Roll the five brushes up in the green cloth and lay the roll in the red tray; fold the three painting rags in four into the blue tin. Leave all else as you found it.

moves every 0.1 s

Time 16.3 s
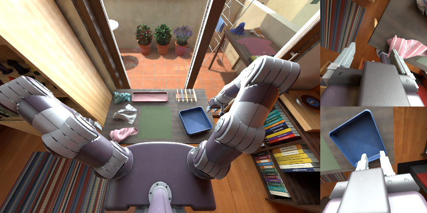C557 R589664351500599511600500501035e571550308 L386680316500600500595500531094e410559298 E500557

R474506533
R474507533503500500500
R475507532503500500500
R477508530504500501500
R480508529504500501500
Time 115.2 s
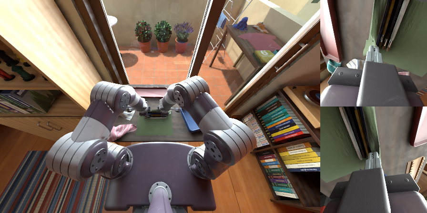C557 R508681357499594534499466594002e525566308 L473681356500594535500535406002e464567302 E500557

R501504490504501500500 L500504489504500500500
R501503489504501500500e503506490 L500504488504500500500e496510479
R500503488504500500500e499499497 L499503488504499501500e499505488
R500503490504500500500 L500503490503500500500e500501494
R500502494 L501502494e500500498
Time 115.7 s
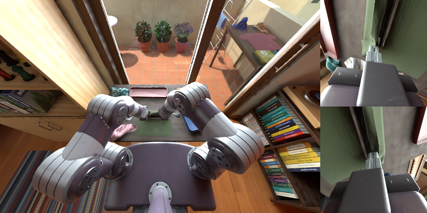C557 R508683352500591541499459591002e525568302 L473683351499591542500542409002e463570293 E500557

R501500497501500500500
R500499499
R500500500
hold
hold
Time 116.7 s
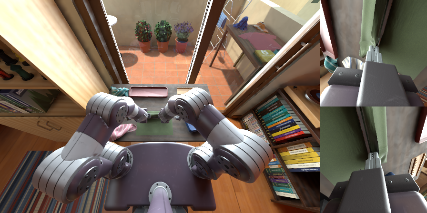C557 R508683348499590544500456590002e527569297 L473683347500590544501544410002e464568293 E500557

R500503491 L501503492501500500500e502501498
R500503492501500500500 L500503492501500500500e502500500
R501503492e501502497 L500503491e502501500
R501503491501500500500 L500503491501500500500e502501499
R500503491e500502498 L500504491501500500500e502502499
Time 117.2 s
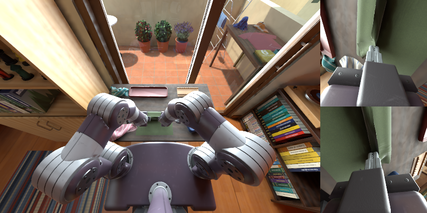C557 R508685344499589546500454589002e526570295 L473685343500589546501546411002e465569293 E500557

R500504492501500500500e499501500 L500504491501500500500e502502499
R500503493 L500503493e502502499
R500502495 L500502495e501501499
Le501500500
R501500499
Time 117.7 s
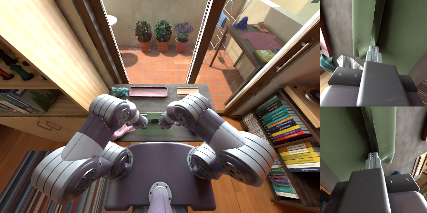C557 R508686341499589546500454589002e525571294 L473686340500588547501547412002e465569293 E500557

hold
hold
hold
R500501497 L500501498
R500502495 L500502496
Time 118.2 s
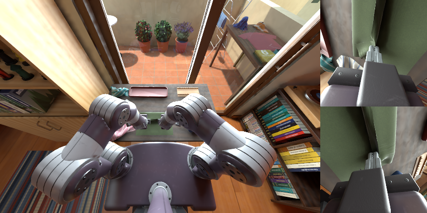C557 R508687340499589546500454589002e525571294 L473687340500589547501547411002e465570293 E500557

R501503495 L500503495e503501504
R501502495 L500503494e504500505
R500501497
hold
hold
hold
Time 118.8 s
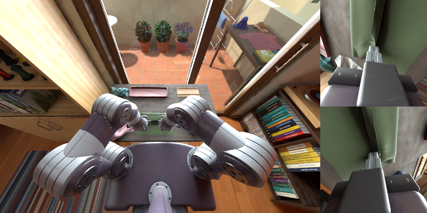C557 R508688339499589546500454589002e525572293 L473688338500588547501547412002e466570294 E500557

R501500499500500500512 L500499499501500500512
hold
R500499500
hold
hold
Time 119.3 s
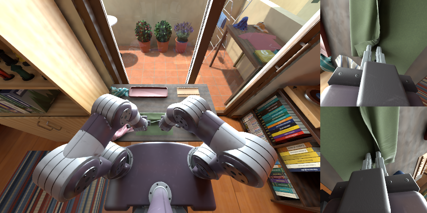C557 R508688339499589546500454589014e525572293 L473688338500588547501547412014e466570293 E500557

hold
hold
R500496496499500500500 L501496497498500500500
R500492494498500500500 L501492494497500500500
R500490493496500500500 L500489493496500500500
R500489494495500500500 L500489494495500500500
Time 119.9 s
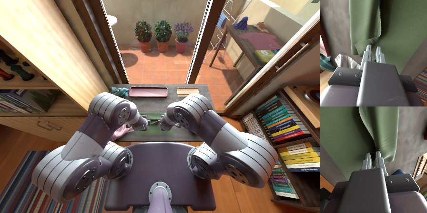C557 R508685337499590544500456590014e525569293 L473686336500590544501544410014e466567293 E500557

R500488496494500499500 L500489496494500500500
R500488498493500499500 L500488499493500500500
R500487501492500500500 L500487501492500500500
R500487502491500500500 L500487501491500500500
R500486502491500500500 L500487501491500501500
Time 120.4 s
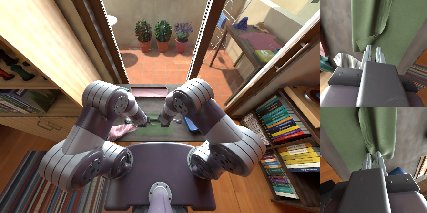C557 R508679337500595531499469595014e523559300 L473679336500595532501532405014e466558297 E500557

R500487501491500500500 L500487501491500500500
R499486502492500500500 L501488501491500500500
R500488502493500500500 L501489501493500500500
R500493501495500500500 L500493500495500500500
R500496500 L500496499
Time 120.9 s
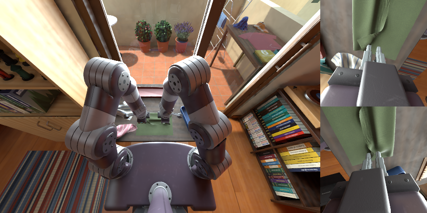C557 R509673337500598518499482598014e520551309 L473674336500598518501518402014e468550308 E500557

R499497499499500500500 L500498499499500500500
R500498499
L500499499
hold
hold
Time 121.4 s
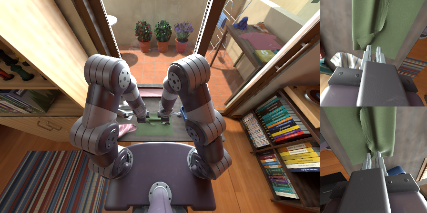C557 R508673337500599517499483599014e520550310 L473673336500599517501517401014e468549309 E500557

hold
R493501496498500500495 L497502492498500500522
R486504492495500500500 L493505485495500500500
R482506490493500500497 L490508481493500500500
R481506490492500500500 L490509480492500500500
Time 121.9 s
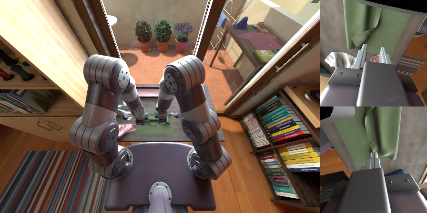C557 R504675335501599511499489599000e517552310 L471675331500599511501511401036e467550310 E500557

R480506489493500501500 L490509480492500500500
R481507489493500501500 L491509480493500500500
R485509490494500501500 L493511483495500500500
R489511492 L496512488
R492512494 L498513492499500500500
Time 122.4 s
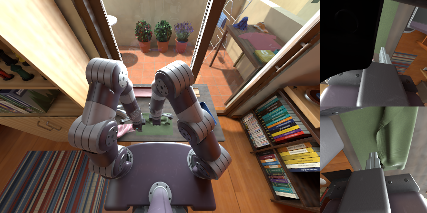C557 R495679330500600500499500600000e511557311 L467681323500600501501501400036e465554313 E500557

R494511496 L500513494
R497509498 L500513495
R498505499 L500512496
L500508497
R500500498 L501504497
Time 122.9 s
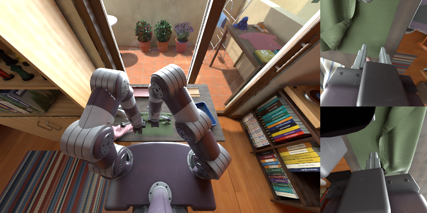C557 R493683329500600500499500600000e508560313 L467688321501600500501500400036e465561311 E500557

L501502498
hold
hold
hold
R501503500 L501501498
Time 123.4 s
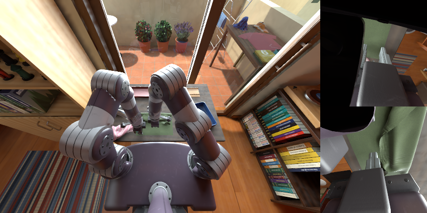C557 R493684329500600500499500600000e508560313 L467689320501600500501500400036e465562311 E500557

R501507500 L501503497
R501509500 L500505497
R500509500 L500504497
R500508500500500500500 L500503497
R500507499 L501502498
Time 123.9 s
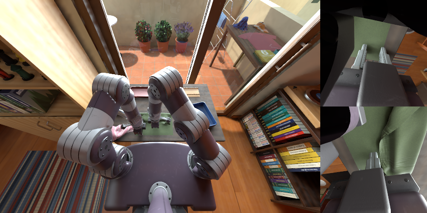C557 R493688330500600500499500600000e506564315 L467691319501600500501500400036e465564310 E500557

R501506499 L501502499
R501504499 L501502499
R500502500
R500502500
L500502499500500500500
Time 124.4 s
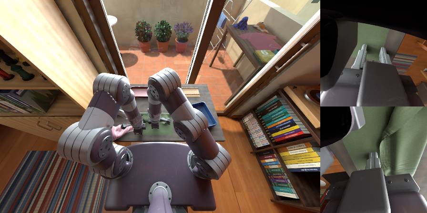C557 R493691330500600500499500600000e505566316 L467691320500600500501500400036e465565310 E500557

R501501499
hold
hold
R500500501
R500498503
R501498506
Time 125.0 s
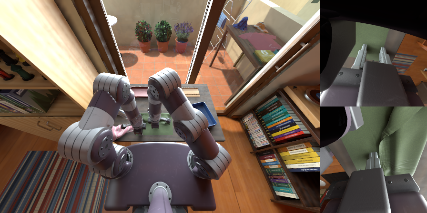C557 R493690330500600500499500600000e505566317 L467691320500600500501500400036e465564311 E500557

R501498508
R500499509
R500499509
R500499508
R501499508
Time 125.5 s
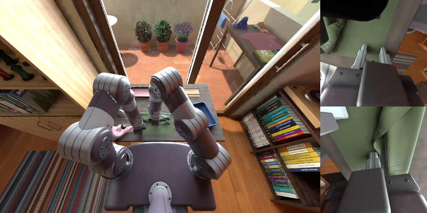C557 R493690335500600500499500600000e507567318 L467691319500600500501500400036e465564310 E500557

R500500509
R500500509
R500499508
R500499508
R500500508
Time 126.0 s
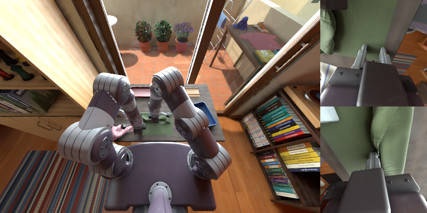C557 R493690340500600500499500600000e508568320 L467691319500600500501500400036e465564310 E500557

R501500509
R501499509
R500500509
R499500509
R500499508
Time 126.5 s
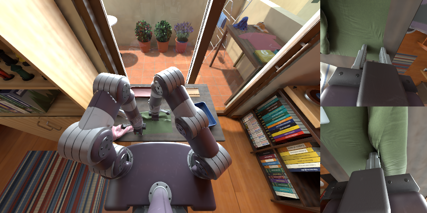C557 R493690345500600500499500600000e509569322 L466691320500600500501500400036e465564311 E500557

R501500505
hold
hold
hold
hold
R500495499
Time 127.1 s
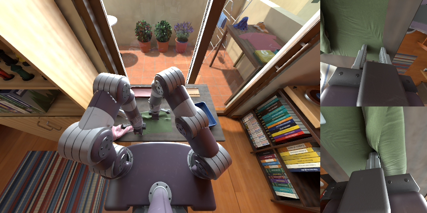C557 R493690346500600500499500600000e510570323 L467691320500600500501500400036e465564310 E500557

R500490499
R500487498
R500488498
R500492498
hold
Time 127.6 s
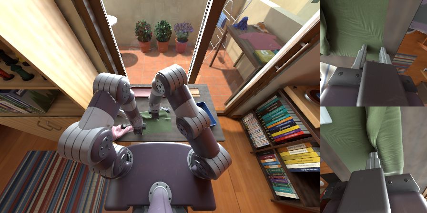C557 R493685346500600500499500600000e511566321 L466691319500600500501500400036e465564310 E500557

hold
hold
R511500490500499500532
R522499481500498500500
R526499477500497500500
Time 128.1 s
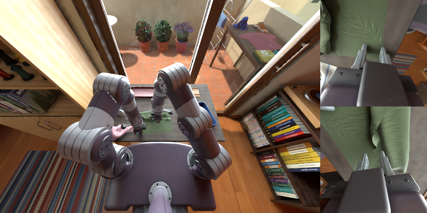C557 R499685341500600500497500600032e512564320 L467691319500600500501500400036e465564310 E500557

R526499476500497500500
R526499477500497500500
R526499477499497500500
R524499478499497499500
R521500481500498499500
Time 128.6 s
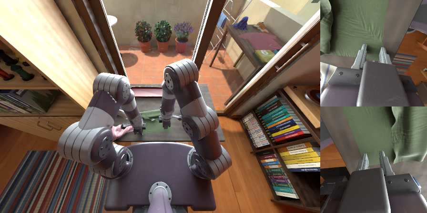C557 R511685330500600500492500600032e517560319 L466691319500600500501500400036e464564310 E500557

R514500487
R509500492500499500500
hold
R501499498
hold
hold
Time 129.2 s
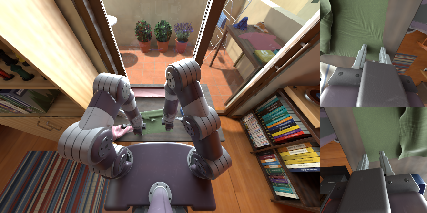C557 R515685327500600500491500600032e519559319 L466691319500600500501500400036e465564311 E500557

R501503499
R502506499 L500501499
R502507498
R501507498
R501507497
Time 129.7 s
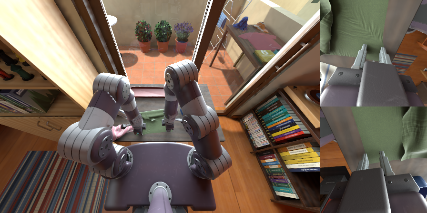C557 R515689326500600500491500600032e518562321 L466691319500600500501500400036e465564310 E500557

R501507498
R501505499
R501504499
R500503499
R500503499
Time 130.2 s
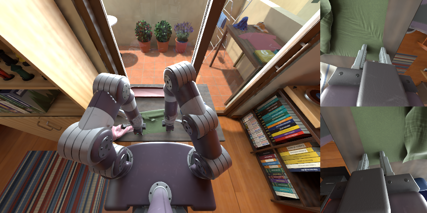C557 R516691326500600500491500600032e518564323 L466691320500600500501500400036e465565311 E500557

hold
hold
R500503499499500500497 L501501499500500500497
hold
R501503499500500500497 L500501500500500500497
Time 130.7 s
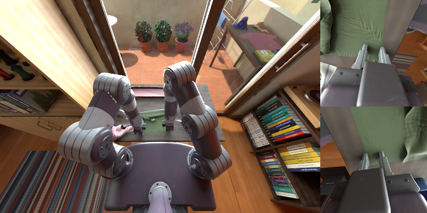C557 R516691326500600500491500600027e517564323 L467691319500600500501500400030e465564311 E500557

hold
R501503499499500500497 L500501500500500500497
hold
R501503499500500500497 L500501500500500500497
hold
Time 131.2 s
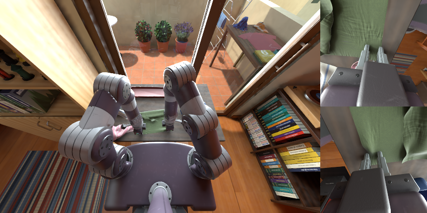C557 R516691326500600501491499600021e518564323 L467691319500600500500500400024e465564311 E500557

R501503499499500500497 L501501500500500500497
hold
R500503499500500500497 L500501500500500500497
hold
R501503498499500500497 L500501500501500500497
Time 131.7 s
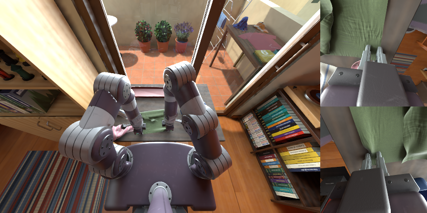C557 R516691326500600500491500600015e517564323 L466691319500600500500500400015e465564311 E500557

hold
R501503499500500500497 L500501500500500500497
hold
L501501500500500500497
hold
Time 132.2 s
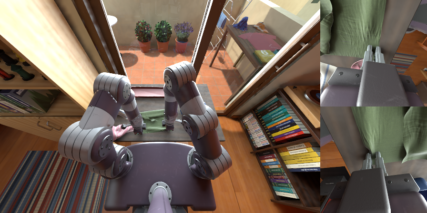C557 R516691326500600500491500600013e518564323 L467691319500600500501500400010e465564311 E500557

L500501501500500500497
R501503499499500500497
L500501501500500500497
hold
L501501500
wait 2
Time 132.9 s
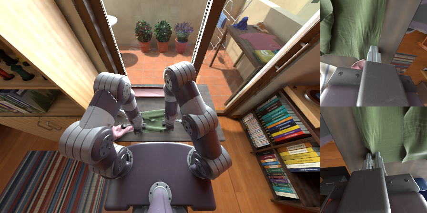C557 R516691326500600500491500600011e518564323 L467691319500600500501500400000e465564311 E500557

hold
hold
hold
hold
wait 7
R500503499500500500496
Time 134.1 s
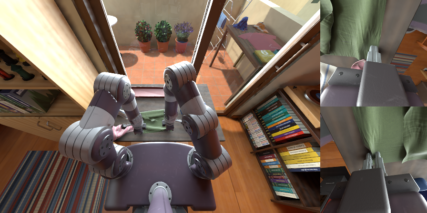C557 R516691326500600500491500600011e518564323 L467691319500600500501500400000e465564311 E500557

R500503499500500500504
R501503499500500500504
hold
hold
hold
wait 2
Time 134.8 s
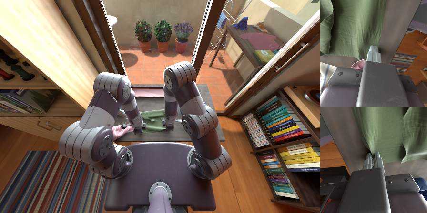C557 R516691326500600500491500600009e518564323 L467691319500600500501500400000e465564311 E500557

hold
hold
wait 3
R500498500 L500497501500499500500
R500494501 L500492502500498500500
R500490501500500500504 L500489502501497500500
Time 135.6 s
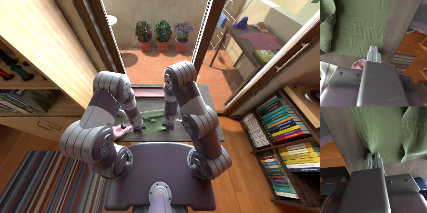C557 R516690326500600500491500600008e518563322 L467690320500600500502500400000e465563311 E500557

R500489501 L501487502
R500489502 L501486503500498500500
R500489503 L500486505500498500500
R500489504 L500487506500497500500
R500489504 L500489505
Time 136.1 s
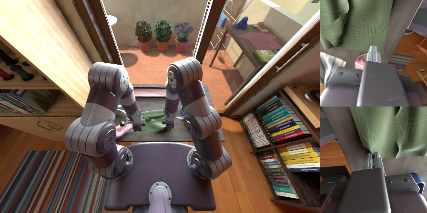C557 R515684328500600500491500600008e520558319 L467683322500600500506500400000e465556313 E500557

R500490504 L500492503500499500500
R499490504 L500495501
hold
R500497500
hold
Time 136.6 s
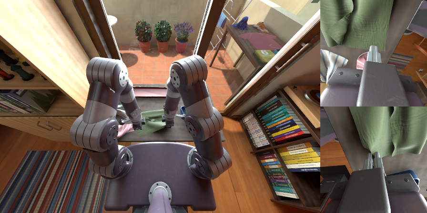C557 R515680330500600500491500600008e522555317 L466681323500600500507500400000e465554314 E500557

hold
hold
L501504498500498500540
L501509497500497500540
L501512496500497500533
